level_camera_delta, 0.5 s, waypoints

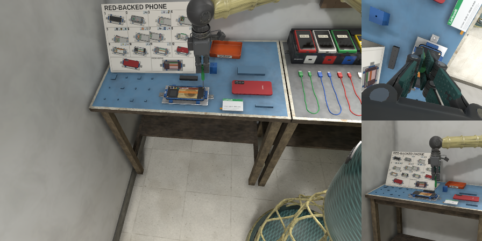R 27 627 708, 1 100 0, -7 0 -100, 6. Base. Camera 1585, -8 81 59, 100 9 0

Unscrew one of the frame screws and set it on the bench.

R500496501500549501494 B500500500
